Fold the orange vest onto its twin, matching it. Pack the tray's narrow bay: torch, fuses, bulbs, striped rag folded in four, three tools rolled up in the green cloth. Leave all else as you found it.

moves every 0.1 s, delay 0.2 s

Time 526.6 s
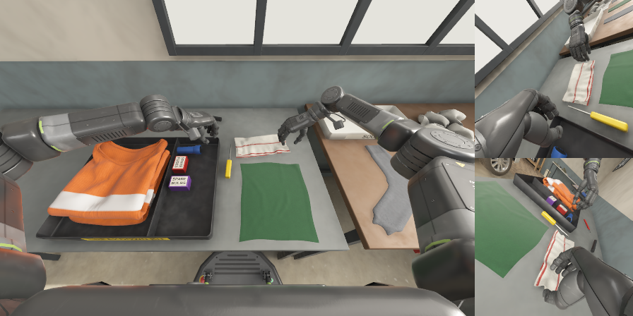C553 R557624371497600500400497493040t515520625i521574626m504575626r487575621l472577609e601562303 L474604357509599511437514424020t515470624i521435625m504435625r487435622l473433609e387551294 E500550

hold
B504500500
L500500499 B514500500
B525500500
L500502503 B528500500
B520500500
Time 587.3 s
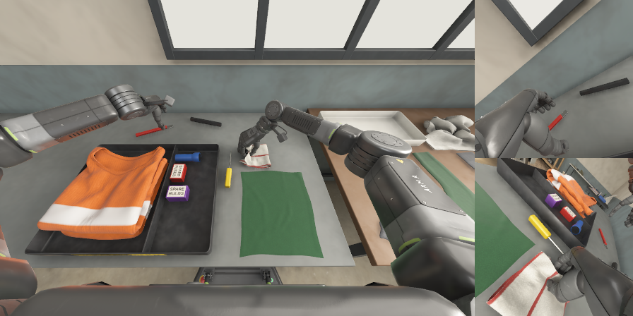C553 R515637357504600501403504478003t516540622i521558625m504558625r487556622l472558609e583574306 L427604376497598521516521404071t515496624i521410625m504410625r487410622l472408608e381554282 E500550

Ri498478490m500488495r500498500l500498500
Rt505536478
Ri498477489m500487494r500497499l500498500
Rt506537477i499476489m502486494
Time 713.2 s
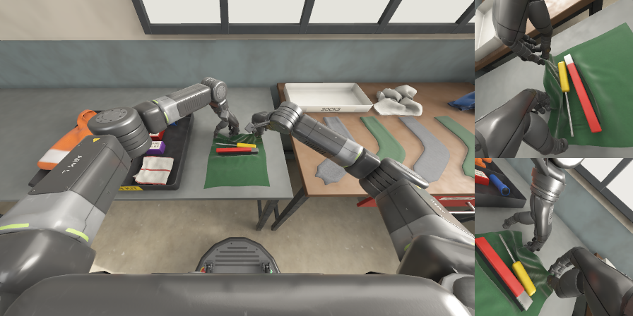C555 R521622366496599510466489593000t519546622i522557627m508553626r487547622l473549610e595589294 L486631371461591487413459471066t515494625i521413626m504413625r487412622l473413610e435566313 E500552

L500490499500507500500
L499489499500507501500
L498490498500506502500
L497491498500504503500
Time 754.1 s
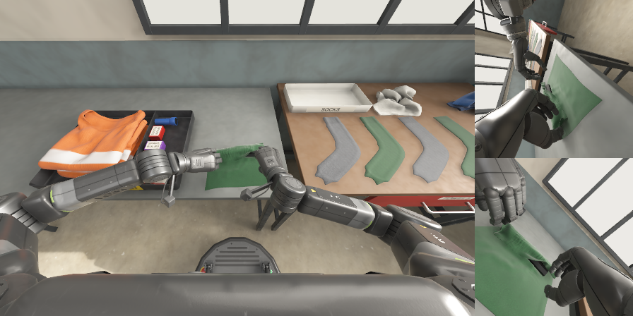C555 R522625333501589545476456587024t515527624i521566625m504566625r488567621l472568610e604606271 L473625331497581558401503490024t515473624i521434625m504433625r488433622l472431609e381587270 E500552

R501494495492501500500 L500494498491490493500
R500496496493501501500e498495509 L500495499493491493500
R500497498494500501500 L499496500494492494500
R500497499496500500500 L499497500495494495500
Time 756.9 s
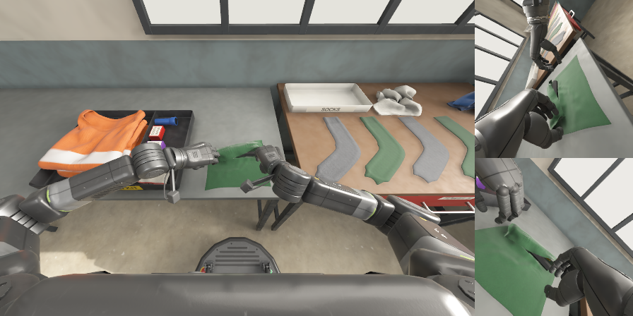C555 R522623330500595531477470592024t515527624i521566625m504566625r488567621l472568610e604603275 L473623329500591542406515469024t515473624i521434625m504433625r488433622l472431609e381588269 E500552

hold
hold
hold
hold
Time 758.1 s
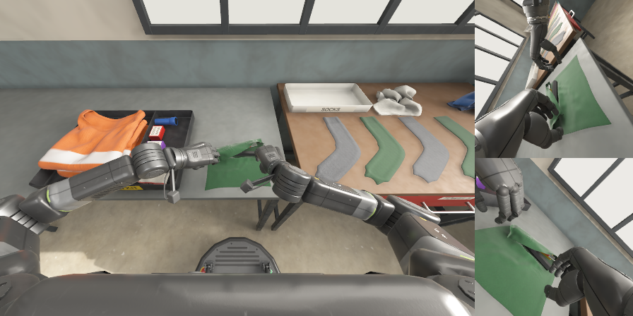C555 R522623330500595531477470592024t515527624i521566625m504566625r488567621l472568610e604603275 L473623329500591542406515469024t515473624i521434625m504433625r488433622l472431609e381588269 E500552

hold
hold
hold
hold
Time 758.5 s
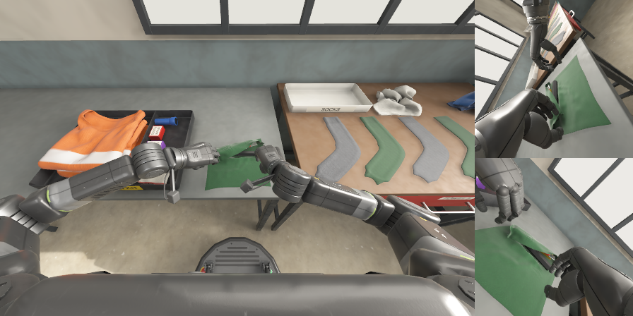C555 R522623330500595531477470592024t515527624i521566625m504566625r488567621l472568610e604603275 L473623329500591542406515469024t515473624i521434625m504433625r488433622l472431609e381588269 E500552

hold
hold
hold
hold
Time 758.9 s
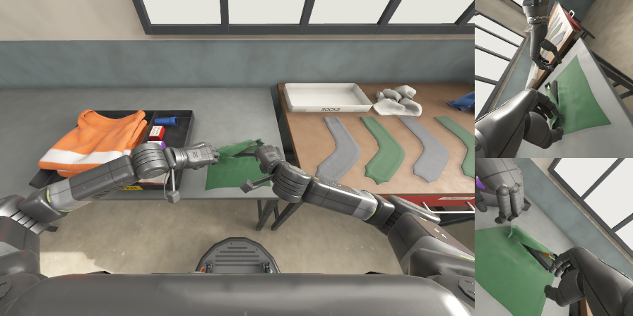C555 R522623330500595531477470592024t515527624i521566625m504566625r488567621l472568610e604603275 L473623329500591542406515469024t515473624i521434625m504433625r488433622l472431609e381588269 E500552

hold
hold
hold
hold
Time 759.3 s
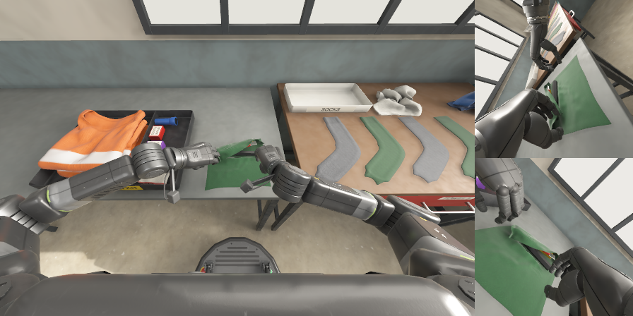C555 R522623330500595531477470592024t515527624i521566625m504566625r488567621l472568610e604603275 L473623329500591542406515469024t515473624i521434625m504433625r488433622l472431609e381588269 E500552

hold
hold
hold
hold
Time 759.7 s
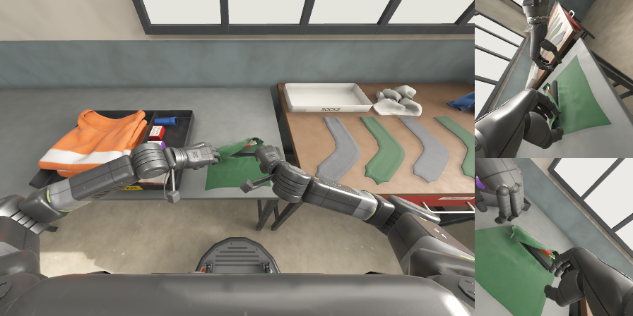C555 R522623330500595531477470592024t515527624i521566625m504566625r488567621l472568610e604603275 L473623329500591542406515469024t515473624i521434625m504433625r488433622l472431609e381588269 E500552

hold
hold
hold
hold
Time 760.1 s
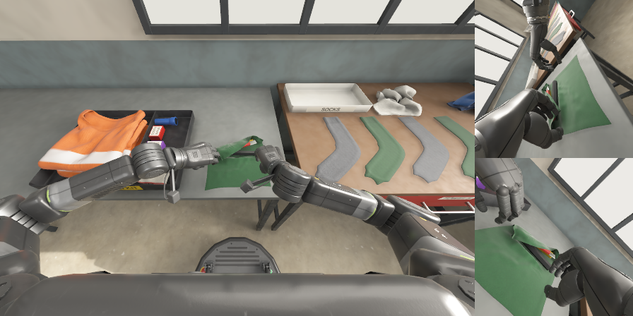C555 R522623330500595531477470592024t515527624i521566625m504566625r488567621l472568610e604603275 L473623329500591542406515469024t515473624i521434625m504433625r488433622l472431609e381588269 E500552

hold
hold
hold
hold
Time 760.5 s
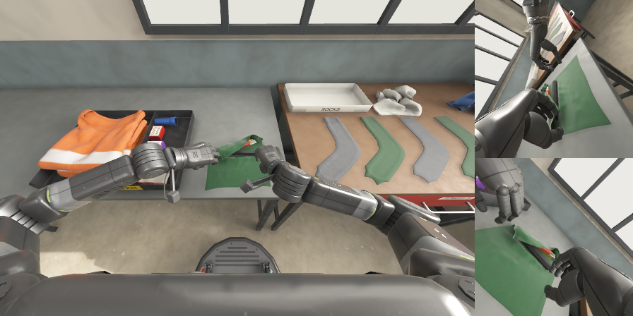C555 R522623330500595531477470592024t515527624i521566625m504566625r488567621l472568610e604603275 L473623329500591542406515469024t515473624i521434625m504433625r488433622l472431609e381588269 E500552

hold
hold
hold
hold
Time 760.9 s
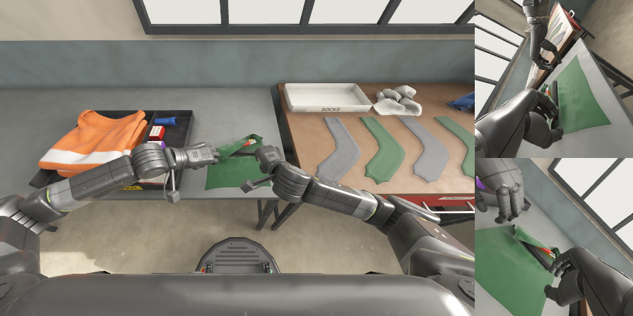C555 R522623330500595531477470592024t515527624i521566625m504566625r488567621l472568610e604603275 L473623329500591542406515469024t515473624i521434625m504433625r488433622l472431609e381588269 E500552

hold
hold
hold
hold
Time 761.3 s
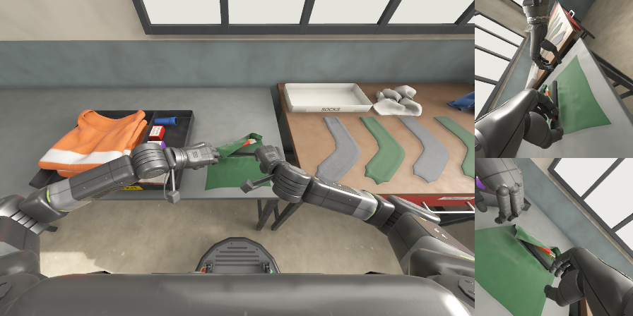C555 R522623330500595531477470592024t515527624i521566625m504566625r488567621l472568610e604603275 L473623329500591542406515469024t515473624i521434625m504433625r488433622l472431609e381588269 E500552

hold
hold
hold
hold
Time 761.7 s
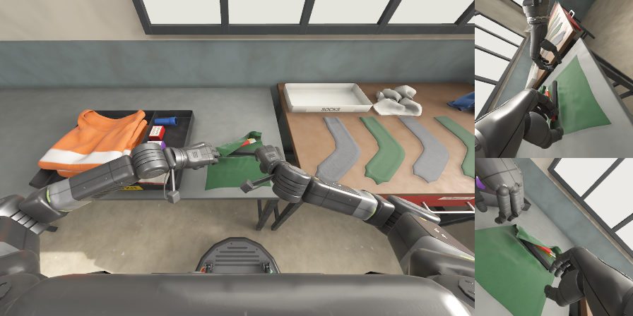C555 R522623330500595531477470592024t515527624i521566625m504566625r488567621l472568610e604603275 L473623329500591542406515469024t515473624i521434625m504433625r488433622l472431609e381588269 E500552

hold
hold
hold
hold
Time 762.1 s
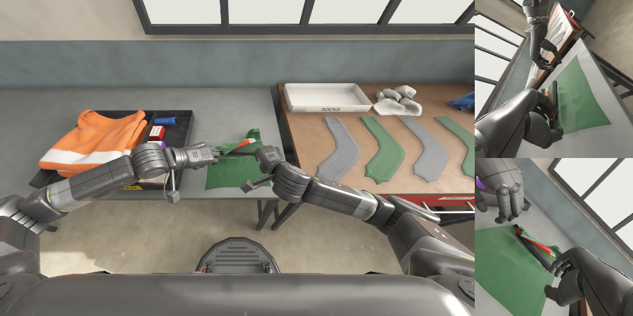C555 R522623330500595531477470592024t515527624i521566625m504566625r488567621l472568610e604603275 L473623329500591542406515469024t515473624i521434625m504433625r488433622l472431609e381588269 E500552

hold
hold
hold
hold
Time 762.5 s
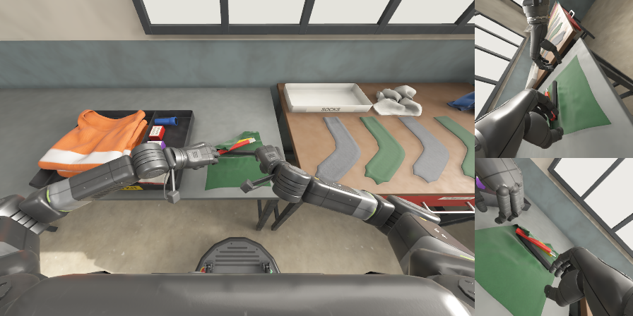C555 R522623330500595531477470592024t515527624i521566625m504566625r488567621l472568610e604603275 L473623329500591542406515469024t515473624i521434625m504433625r488433622l472431609e381588269 E500552

hold
hold
hold
hold
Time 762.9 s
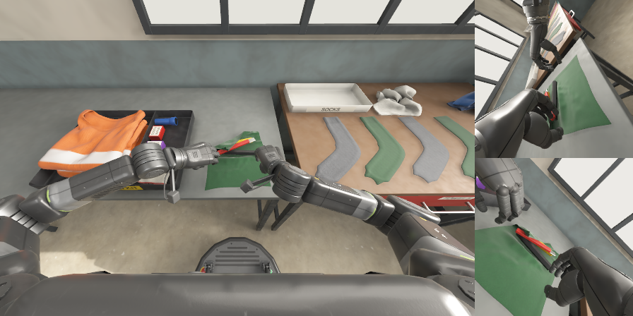C555 R522623330500595531477470592024t515527624i521566625m504566625r488567621l472568610e604603275 L473623329500591542406515469024t515473624i521434625m504433625r488433622l472431609e381588269 E500552

hold
hold
hold
hold
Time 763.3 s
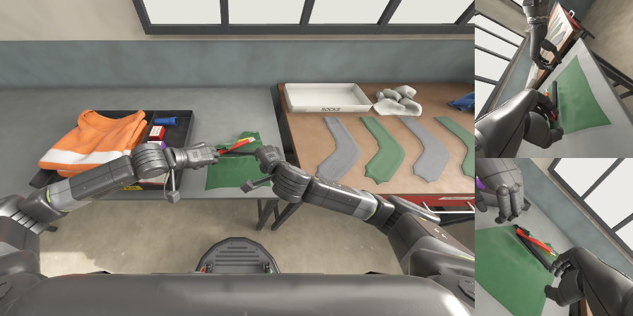C555 R522623330500595531477470592024t515527624i521566625m504566625r488567621l472568610e604603275 L473623329500591542406515469024t515473624i521434625m504433625r488433622l472431609e381588269 E500552

R503499500t500495500i500504500m500505500r500504500l500505500 L500498501499498500500t500504500i500496500m500496500r500496500l500496500
R505498500499500501500t500494500i500506500m500506500r500506500l500506500 L501496501497496499500t500505500i500495500r500495500l500495500
R508497500498500501500 L502494503494494498500
R511497500497500501500 L502492504492493497500
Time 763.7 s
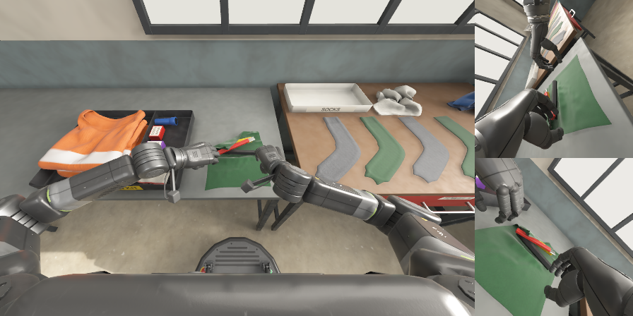C555 R523623330500595531477470592029t515525624i521569625m504569625r488569621l472571610e604603275 L473622330499591541407514467028t515475624i521431625m504431625r488431622l472429609e381588269 E500552

R513496501497500501500 L502491506491491496500m500499500
R515495502497500501500 L503490506490489495500
R516495502497500502500 L504490507489487494500
R517495502496500502500 L504490508490487493500
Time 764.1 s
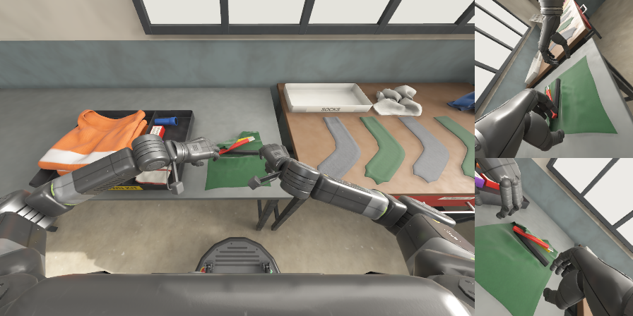C555 R528622330498596527477473594035t515522624i521572625m504572625r488573621l472574610e609600273 L474619331500596529413514454034t515477624i521429626m504429625r488428622l472426609e384588273 E500552

R517496502496499501500 L505491508491487493500
R517496502496500501500 L505492509492486494500
R517496503497500501500 L506493509493485494500
R517496503497500501500 L506494510494484495500
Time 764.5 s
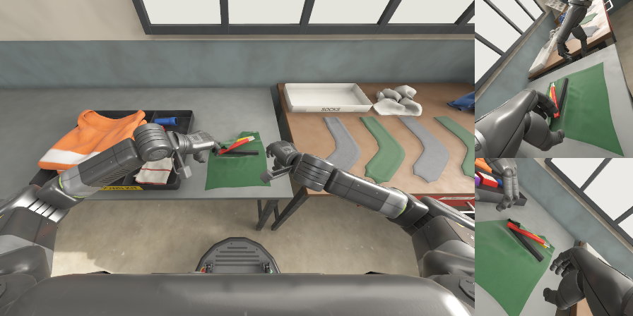C555 R534620331496598522477478595036t515522624i521572625m504572625r488573621l472574610e615595270 L476616334505599516424515436034t515478624i521429626m504429626r488428622l472426609e387590276 E500552

R517497503497500500500 L508495509496483496500
R516498503496501500500 L508497510498483497500
R516499503 L509498510499482499500
R516499504497501499500 L509499511499483501500
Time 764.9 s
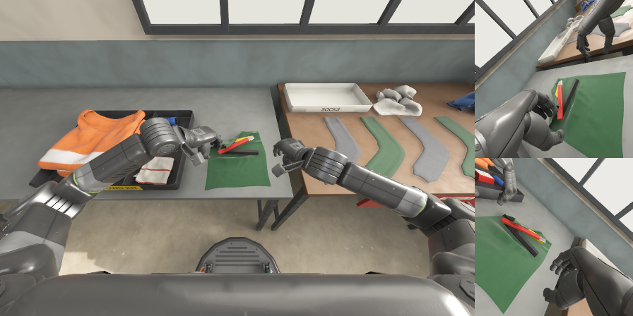C555 R540620332496598518478482596036t515522624i521572625m504572625r488573621l472574610e619591268 L478615338508599512439514422034t515478624i521429626m504429626r488428622l472426609e391592279 E500552

R516499504497500499500 L511499511498483501500
R516498505497501499500 L511500512497483501500
R516499504e509487495 L512500513496482502500
R515499504498501500500 L513500513496483502500
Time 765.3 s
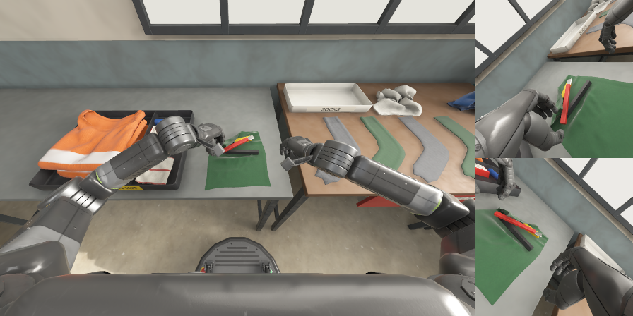C555 R547620334497599513479487597036t515522624i521572625m504572625r488573621l472574610e623586266 L483615343505599510462511408034t515478624i521429626m504429626r488428622l472426609e403597286 E500552

R515499504497501500500 L514501514496483501500
R513499505497501499500 L514501514496483501500
R513499505498502499500 L514501514497483501500e532497516
R511499505498502499500 L514501514497483501500
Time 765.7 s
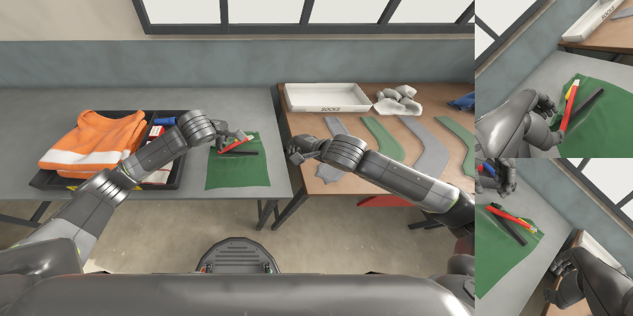C555 R553620336498600510480490597036t515522624i521572625m504572625r488573621l472574610e626582264 L488615348501600505485505401034t515478624i521429626m504429626r488428622l472426609e416598294 E500552

R510499505497501500500 L515502514497483500500
R509499505497501500500 L516502514498482500500
R508499505498502499500 L516503514499482500500e529493512
R506498505498502499500 L516505513500483500500e526488513
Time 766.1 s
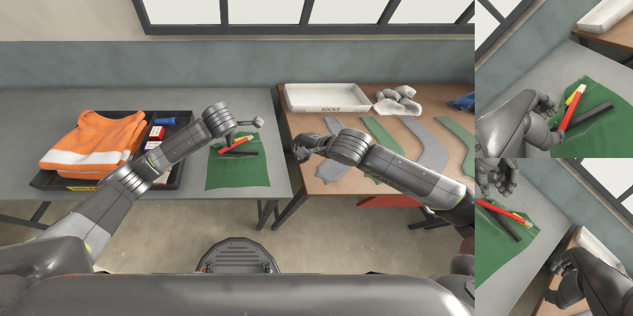C555 R557620338498600506482493598036t515522624i521572625m504572625r488573621l472574610e626580264 L493616353500600501506501400034t515478624i521429626m504429626r488428622l472426609e426598298 E500552

R505498505497501499500 L516510514500483500500e528491510
R504498504497502499500 L517514514500483500500e532497505
R503499503 L517516512500484500500e532500502
R502499503498502500500 L515515509501487500500e528500500
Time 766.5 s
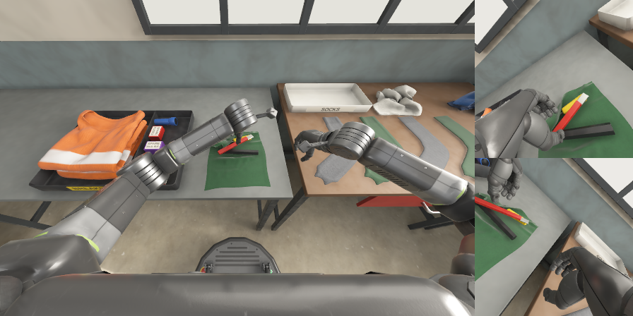C555 R560620340500600502484498599036t515522624i521572625m504572625r488573621l472574610e626580265 L501621360500600499533500406034t515478624i521429626m504429626r488428622l472426609e441594303 E500552

R501499502 L511512507501491500500
R500498501 L507508505501493500500
L503504502
hold
